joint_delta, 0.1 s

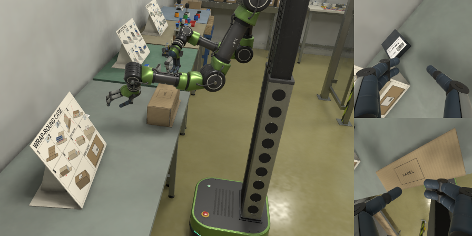R joints -6 -9 118 53 -79 119, 444 -54 209, 11 32 -94, -31 -89 -34, 40, tips 0 -29 129, 12 28 131, -12 28 131. L joints 19 14 86 32 -101 13, 639 298 169, 68 -14 -72, -62 -63 -46, 56, tips 0 37 146, 12 -36 146, -12 -36 146. Torso joints 803. Base. Camera 163 1673 908, 11 -87 -49, -98 -16 6

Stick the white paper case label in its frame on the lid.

Rt500500500i500500500m500500500 L487505492428568419499t500500500i500500500m500500500 B500500500
